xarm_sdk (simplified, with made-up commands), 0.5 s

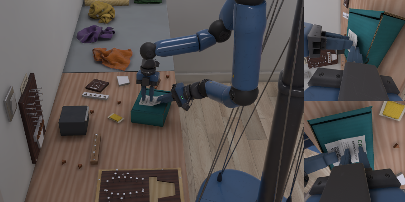R 485 57 80, -2 14 -99, 100 10 0, 24. L 424 52 78, 91 9 -41, -41 -4 -91, 0. Base. Camera -52 1534 1173, 27 -77 -58, -95 -32 -1
right.set_servo_cartesian([484.6, 57.2, 80.0, -179.9, -7.9, 95.7])
right.set_gripper_position(217)
left.set_servo_cartesian([424.3, 52.4, 78.2, -114.0, 0.1, -84.4])
left.set_gripper_position(0)
base.move(0.0, 0.0, 0.0)

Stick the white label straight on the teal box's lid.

right.set_servo_cartesian([484.8, 56.2, 74.9, -180.1, -7.9, 95.7])
right.set_gripper_position(215)
left.set_servo_cartesian([425.4, 52.5, 77.6, -114.1, 0.2, -84.3])
base.move(0.0, -0.2, 0.0)
